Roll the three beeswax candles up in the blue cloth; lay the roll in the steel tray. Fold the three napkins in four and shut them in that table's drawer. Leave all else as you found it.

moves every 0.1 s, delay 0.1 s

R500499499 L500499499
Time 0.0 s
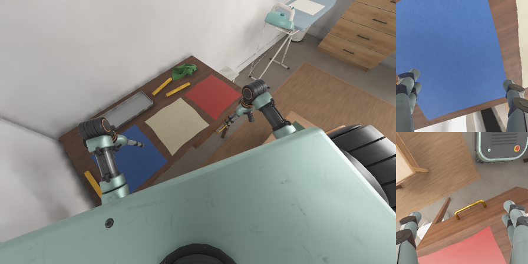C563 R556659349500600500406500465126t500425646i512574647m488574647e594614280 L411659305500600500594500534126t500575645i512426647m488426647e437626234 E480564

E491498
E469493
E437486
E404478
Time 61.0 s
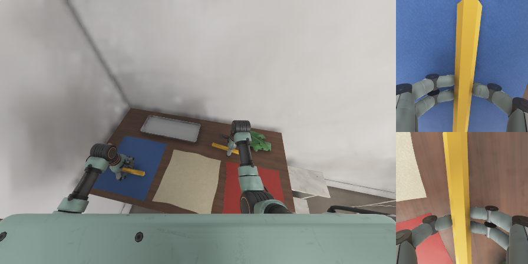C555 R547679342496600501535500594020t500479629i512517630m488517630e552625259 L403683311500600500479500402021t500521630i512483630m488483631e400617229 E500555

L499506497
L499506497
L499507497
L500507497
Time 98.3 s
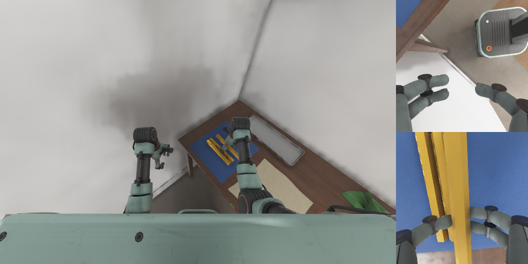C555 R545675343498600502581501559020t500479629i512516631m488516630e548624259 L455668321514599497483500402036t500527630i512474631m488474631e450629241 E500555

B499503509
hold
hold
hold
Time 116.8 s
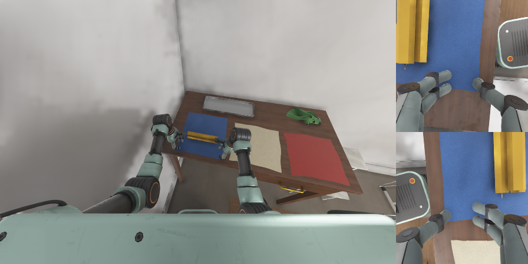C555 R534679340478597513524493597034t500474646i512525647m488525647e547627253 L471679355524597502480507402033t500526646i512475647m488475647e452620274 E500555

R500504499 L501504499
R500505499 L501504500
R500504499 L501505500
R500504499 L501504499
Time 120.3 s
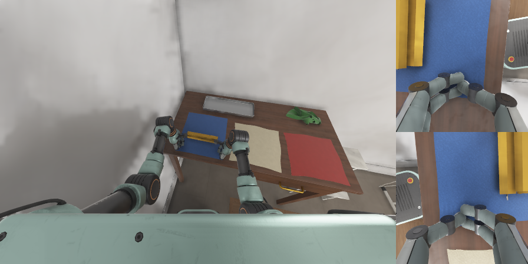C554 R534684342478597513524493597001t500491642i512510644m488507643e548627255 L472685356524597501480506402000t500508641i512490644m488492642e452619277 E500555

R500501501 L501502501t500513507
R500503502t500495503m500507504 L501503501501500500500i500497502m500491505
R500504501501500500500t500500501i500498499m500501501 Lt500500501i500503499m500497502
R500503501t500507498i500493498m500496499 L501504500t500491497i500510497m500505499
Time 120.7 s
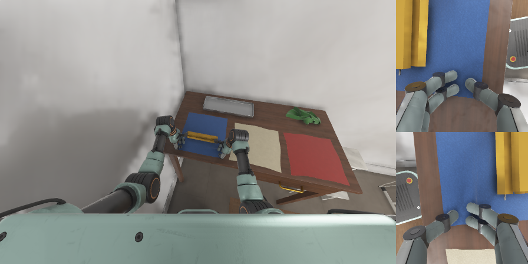C554 R534684344478597514524491597011t500486644i512514646m488513646e548627257 L472684358523597503480508402009t500513644i512486646m488488645e452618278 E500555

R500503501501501500500t500515494i500487495m500489496 L501504501501500499500t500483492i500516493m500512495
R500503502t500521489i500482493m500483493 L501503501t500479489i500517492m500516493
Rt500518490i500485493m500484494 Li500513494m500514495
R500498498t500512494i500489495m500489496 L500498498500500500500t500490495i500510496m500510497
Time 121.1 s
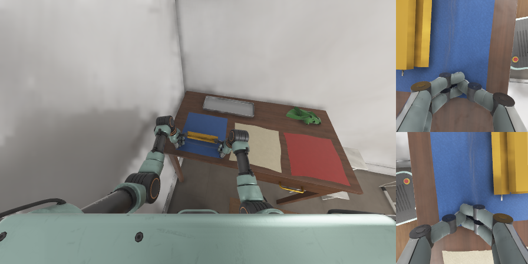C555 R534684344478596515524490597000t500499639i512504642m488504642e548627255 L472685358524597504480509402000t500501639i512496642m488496642e452618277 E500555

Ri500490496 Lt500490495
Rm500490496 Lt500489495i500510496m500510496
Rt500511494i500489496m500489496
Rt500512493i500489495m500489495 Lt500488494i500511496
Rt500491505i500505503m500505503 Lt500509505i500494504m500494504
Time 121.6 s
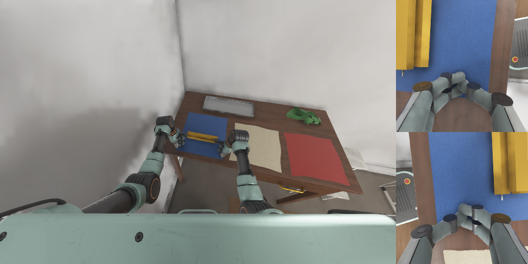C555 R534684344478596515524491597000t500499640i512503643m488503643e548627255 L473684358524597504480509402000t500501640i512497643m488497643e452618277 E500555

R500498499t500495505i500501503m500502503 L500498499t500505505i500498503m500498504
R500496499 L500496499i500500502
R500494499t500500502i500498501m500499502 L500495499t500499502i500503501m500501502
R500493500t500503501i500496500m500497501 L500493500t500497501i500504501m500504501
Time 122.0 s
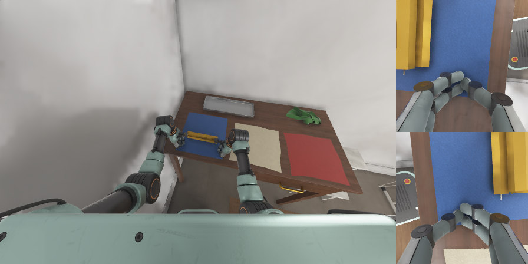C555 R534683344478596515524491597000t500494645i512505647m488505646e548627255 L472683358524597504480509402000t500506645i512495647m488495647e453619277 E500555

R499493499t500504500i500495500m500496500 L500493499t500495500i500505500m500505500
R499493499i500498500m500497500 L500493499t500495498i500504498m500504498
Rt500501499i500500499m500500499 Lt500500499i500500499m500500499
L500498499
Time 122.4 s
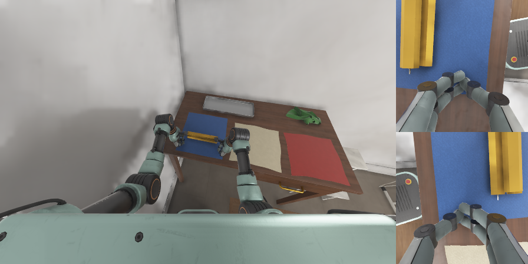C555 R534681344478596515524491597000t500495646i512504647m488504647e548627255 L472681358524597504480509402000t500505646i512496647m488496647e453619276 E500555

Ri500500499m500500499
Rt500502499i500499499m500499499 Lt500498499i500501499m500501499
Ri500498499m500498499 Li500502499
Rt500502499
R501499499t500497500i500503500m500503500 Lt500503500i500496500m500496500
R502498499t500486501i500514501m500514501 L499499499t500514501i500486501m500485501
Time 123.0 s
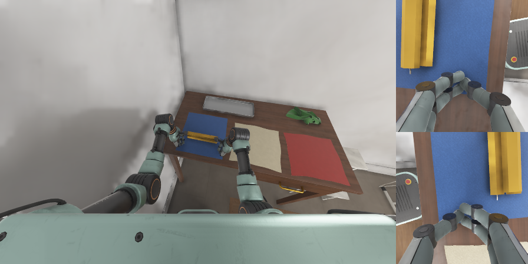C555 R534681344478596515524491597000t500494645i512505647m488505646e548627255 L472681358524597504480509402000t500506645i512495647m488495647e453619276 E500555

R502498499t500480500i500517500m500517500 L498498500t500520500i500483500m500483500
R502499499t500480500i500520500m500520500 L498498500t500520500i500480500m500480500
R502499499 L498499500
R502499499 L498499500
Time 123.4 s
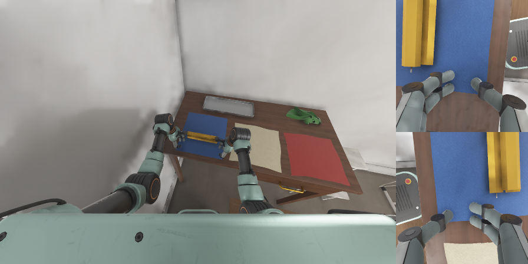C555 R535680344478596515524491597037t500472646i512526647m488526647e549627255 L472681358524597504480509402037t500528646i512474647m488474647e452619277 E500555

R502499499 L498498500
R502499499 L497498500
hold
R501498499 L498499499
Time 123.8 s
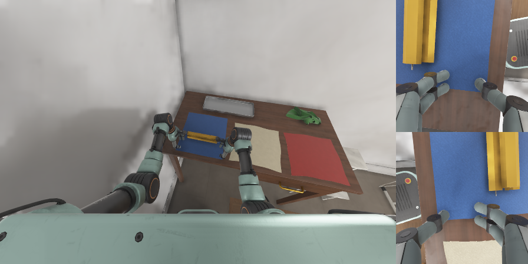C555 R536680344478596515524491597040t500471646i512528647m488528647e549627255 L471680359524597504480509402040t500529646i512472647m488472647e452618277 E500555

hold
R501499499t500497500i500503500m500503500 L499499500t500503500i500497500m500497500
R501499500t500489500i500512500m500511500 Lt500511500i500489500m500489500
Rt500481500i500519500m500519500 L500498500t500519500i500481500m500481500
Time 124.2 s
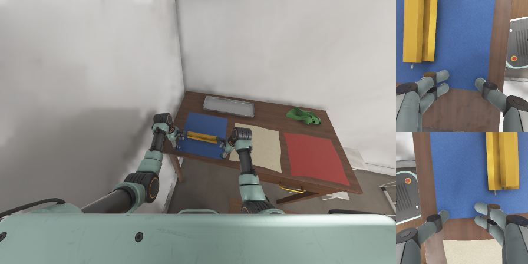C555 R536680344478596515524491597052t500465646i512534647m488534647e550627255 L470680359524597504480509402052t500535646i512466647m488466647e451618277 E500555

R501499501t500475500i500525500m500525500 L500498501t500525500i500475500m500475500
Rt500480500i500521500m500521500 Lt500520500i500479500m500479500
R501499501500500499500i500513499 L500499501i500487499m500487499
R501499501t500495499 L500499502t500505499
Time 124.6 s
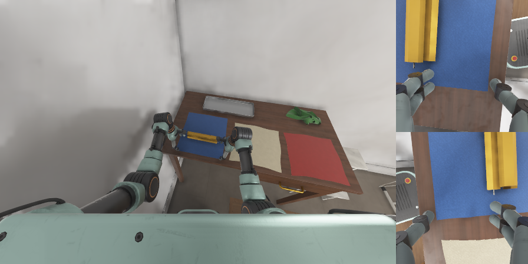C555 R537680345479597515524491597097t500442646i512557647m488557647e550627256 L470680360524597504480509402098t500558646i512443647m488443647e451618278 E500555

R500498502 L500498502
R500498502 L500498502
R501499502 L501499502499500500500
R501499502499500500500 L501499502
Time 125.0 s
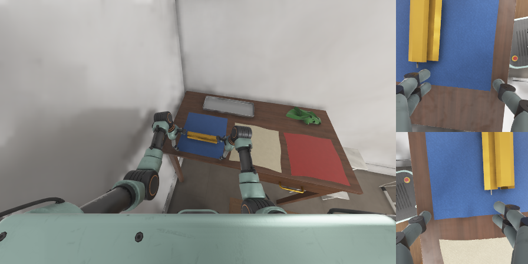C555 R537680346479597515524491597099t500441645i512558646m488558647e550627257 L471680361524597503480508402100t500559645i512442646m488442646e451617280 E500555

R501499502 L501499502
R501499502 L501499502
R500499502 L500498502
R500498502 L500498501
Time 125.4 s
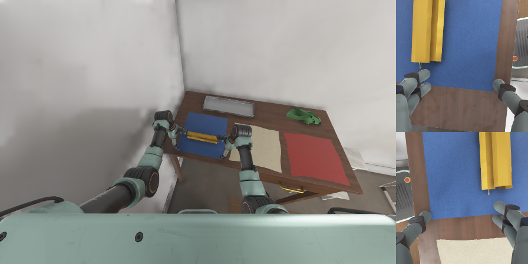C555 R537680347479597514524492597099t500441645i512558646m488558647e551626259 L471680363524597503480508402100t500559645i512442646m488442646e451616281 E500555

R500498501 L500499501
R501499501500499499500 L501499502
R501499501 L501499502
R500499501499500500500
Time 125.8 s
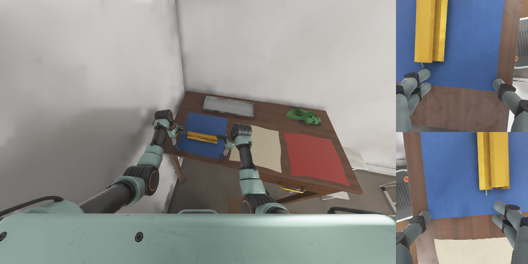C555 R537680348480597513523491597099t500441645i512558646m488558647e551626260 L471680364524597503480508402100t500559645i512442646m488442646e451615283 E500555

R500499501 L500499500499500501500
L500499501
R500499500
R500499500
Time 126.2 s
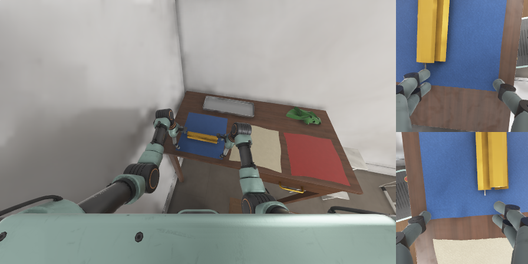C555 R537680349479597513524493597099t500441645i512558646m488558647e551626261 L471680364523597502480507402100t500559645i512442646m488442646e451614284 E500555

R500500500 L500499499
R500501499 L500501499
R500503499 L500503499
R500505499 L500504499
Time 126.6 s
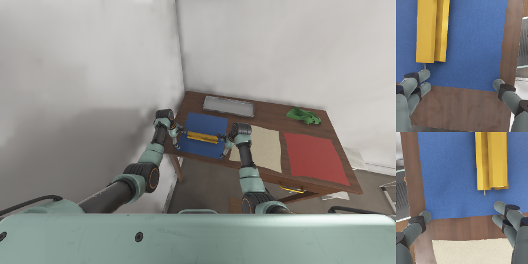C555 R537681349480597513524492597099t500441645i512558646m488558647e551626261 L471681364523597502480507402100t500559645i512442646m488442646e451614284 E500555

R500504499 L500504499
R500503499 L500504499
R500502499
hold
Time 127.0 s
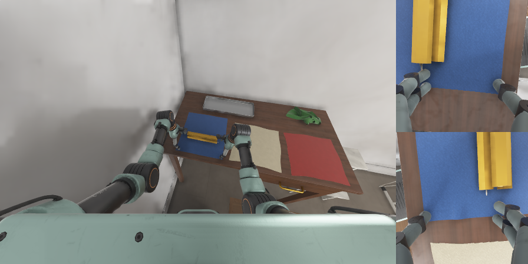C555 R537683349480597513524492597099t500441645i512558646m488558647e551626261 L471683364523597502480507402100t500559645i512442646m488442646e451614284 E500555

R500499499
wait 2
R500500499 L500500499
R499501499 L500501499
R499501499 L500501499
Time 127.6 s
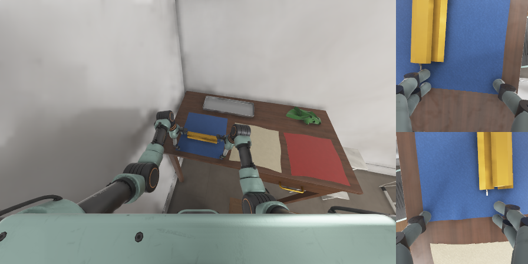C555 R537683349480597513524492597100t500441645i512558646m488558647e551626261 L471683364523597502480507402100t500559645i512442646m488442646e451614284 E500555

R499501500 L501502499
R500502500 L501502499
hold
hold
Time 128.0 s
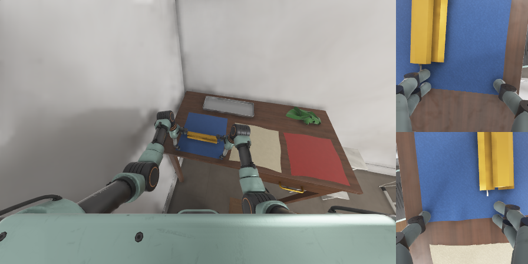C554 R537683349479597512524493597100t500440645i512558646m488558647e551625262 L472684365523597502480507402101t500560645i512442646m488442646e451613286 E500555

L501503499
R500501500t500501501 L501502500t500499501
R500502501 L501502500
R500502502 L501502501
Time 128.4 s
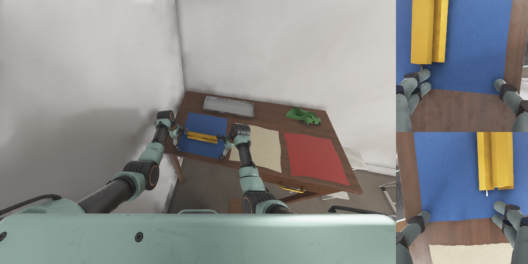C554 R537683350479597512524493597102t500438645i512558646m488558647e551625263 L472684366523597501480506402103t500562645i512442646m488442646e451613287 E500555

R500502502 L501502501t500497501
R500502503t500504501 L501502502t500495501
R501501503501500499500t500505501 L501502502
R501501503t500506501 L501502502t500493501
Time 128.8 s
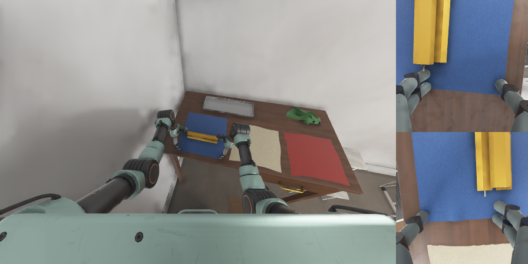C554 R538683351480597511523494597103t500438645i512558646m488558647e552625265 L472684366523597501480506402104t500563645i512442646m488442646e451611288 E500555

R501502503t500507501 L501502503
R501502503 L501502503t500492501
Rt500507501 L501502502t500492501
Rt500507501
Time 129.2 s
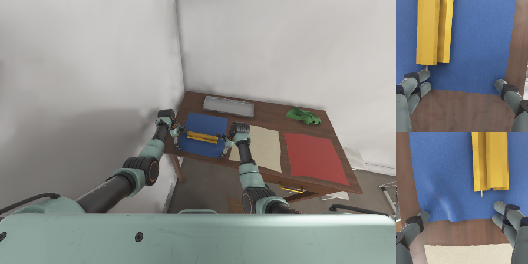C554 R538683352480597511523494597102t500439645i512558646m488558647e552624266 L472684368523597501480506402102t500561645i512442646m488442646e451610290 E500555

R500501501t500508501 Lt500492501
hold
hold
hold
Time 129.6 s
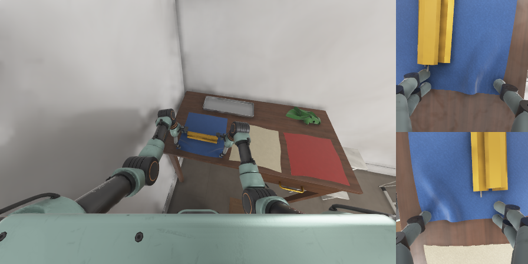C554 R538683352480597511523494597099t500442645i512558646m488558647e552624266 L472684368523597501480506402100t500559645i512442646m488442646e451610290 E500555

R501502500
Lt500493502
hold
Rt500504501
Lt500494501
hold
Rt500503501i500498501 L501502501t500496500i500502500m500502500
R501502502t500507501i500494501m500496501 L501502502t500493501i500506501m500506501
R501502503t500512501i500491501m500492501 L501502502t500488500i500510501m500510501
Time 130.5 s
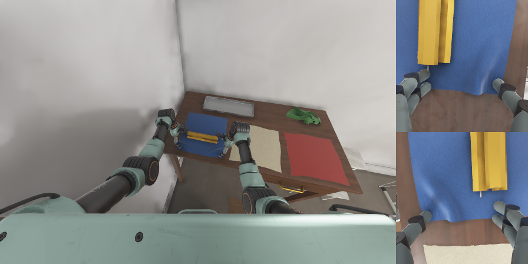C554 R538683352480597511523494597099t500441646i512557647m488558647e552624267 L472683368523597501480506402098t500558646i512443646m488443646e451610290 E500555

R502502503t500518501i500488501m500488501 L501502502t500481500i500513501m500513501
R502502503t500515500i500491500m500491500 L501502503t500484500i500509500m500509500
R502502504t500516499i500491499m500491499 L501503503t500484500i500510500m500510500
R502502504t500511499i500494499 L500502503t500490499i500507499m500507499
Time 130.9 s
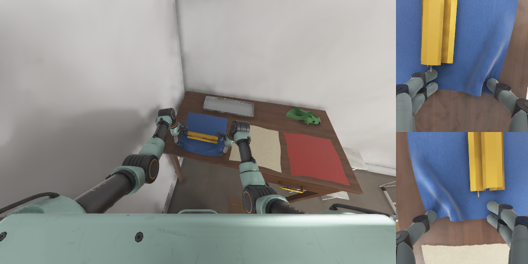C554 R538683354480597511523494597073t500455646i512544647m488545648e552624268 L473683369523597501480506402072t500545646i512456647m488456647e451609292 E500555

R501502504t500513499i500491499m500491499 L500502502t500504499i500496499m500496499
Rt500494500i500503500m500502500 L501502501t500505500i500496500m500496500
Rt500491500m500504500 L500502499t500506500m500496500
R500501497t500491500i500504500m500503500 L500502496t500502501i500501500m500501500
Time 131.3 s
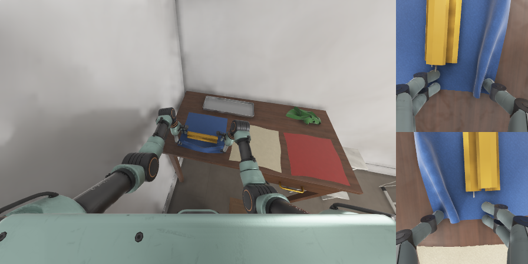C555 R538683355480597512523493597064t500460645i512541647m488541647e552623268 L473684370523597502480507402071t500544645i512455647m488455647e451608292 E500555

R500502494t500494500 L499503494m500502500
R499502494t500501500 L499503493t500500501i500500499m500500499
R499502495t500507500i500496500m500496500 L499503493t500496500i500503500m500503500
R499503495t500512499i500492499m500492499 L499503493t500491499i500507500m500507500
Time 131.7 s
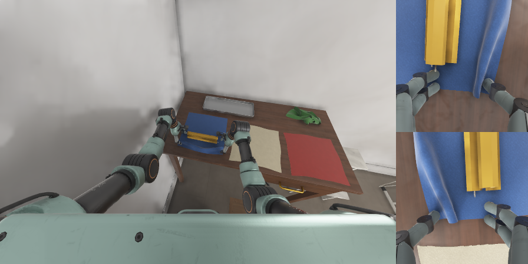C554 R538683354480597512523493597069t500457645i512543647m488543647e552624267 L473683369523597502480507402067t500541645i512456646m488456646e451609290 E500555

R499502496t500517498i500487499m500487499 L499503494t500486498i500512499m500513499
R499502497i500489499m500489499 L500503495t500488498i500512499m500512499
R499502497t500497501i500500501m500499500 L500502496t500502501i500502500m500502500
R500501497t500494502i500501501m500501501 L500502497t500505502i500501501m500500501
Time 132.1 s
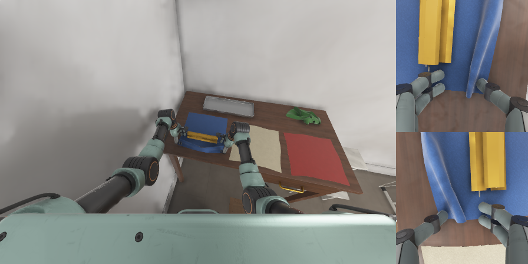C554 R538684352480597512523493597042t500472643i512531646m488532646e552624266 L472684367523597502480507402044t500529644i512468646m488468646e451611289 E500555

R499502496t500492503 L499502496t500507502
R499503495t500498501i500499500m500499500 L499503494t500502501
R499503494t500504500i500495499m500495499 L499503493t500496500i500504499m500505499
R499503494t500508498i500491498m500491498 L499504493t500491499i500508499m500508499
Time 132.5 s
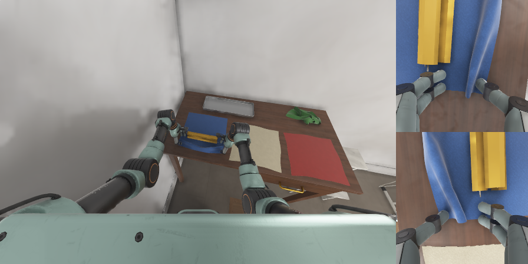C554 R538684352480597512523492597044t500472644i512533647m488533647e551625265 L472684367523597502480507402045t500529644i512467647m488467647e451612287 E500555

R499503494t500513497i500487497m500487497 L499503494t500487497i500512498m500512498
R499502496t500509498i500490498m500490498 L499503495t500490498
R499501497t500511498i500490499m500490499 L500502496t500488497i500511498m500512498
R499501496t500508498i500492499m500492499 L500502495t500491498i500509498m500511498
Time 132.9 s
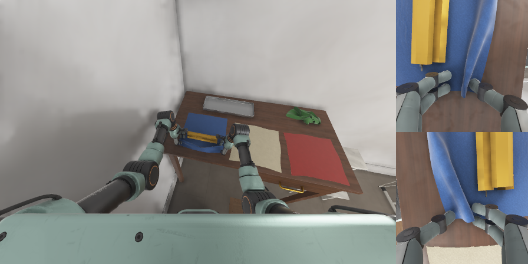C554 R537684350480597512523492597021t500483642i512521644m488522644e551625263 L472684365523597503480507402023t500517642i512478645m488476645e451613285 E500555

R499501495t500507499i500493499m500492499 L499503494t500493499i500507499m500510499
R499502495i500496500m500494500 L499502494t500494499i500506499m500508499
R499502495t500503500i500496500m500494500 L499503494t500497500
R499502495t500504499i500495499m500493499 L499503494t500497500i500504500m500506500
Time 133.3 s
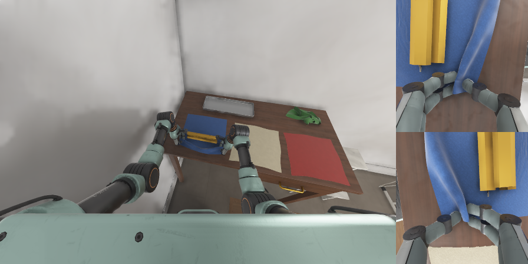C554 R537684349480597513523492597006t500491640i512513643m488516644e550625262 L472684364523597503480508402005t500508640i512487643m488485644e451614284 E500555

R499503495t500504500 L499503494t500499501i500502501m500504500
R499503495t500505499i500495499m500493499 L499503494t500496499i500504499m500506499
R499502494m500494499 L499504493t500496499i500504499m500507499
R499502494t500504499i500496500m500494500 L499504493t500495499i500505499m500507499
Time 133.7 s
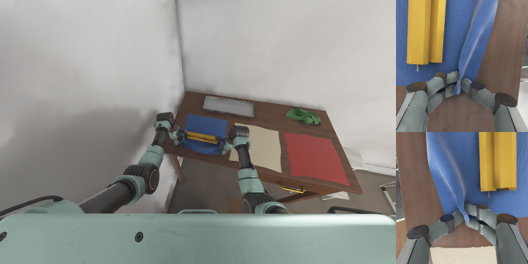C554 R537685348480597513523492597000t500496640i512509643m488511643e550626261 L471684363523597503480508402000t500505640i512490643m488488643e451615283 E500555

R499503494t500504499i500496499m500494499 L499503493t500496499i500504499m500507499
R499503494m500494499 L499503493t500495498i500505499
R499504494t500505499i500495499m500493499 L499504493t500495498i500506499m500506499
R499503494t500505498 L499504493m500506499
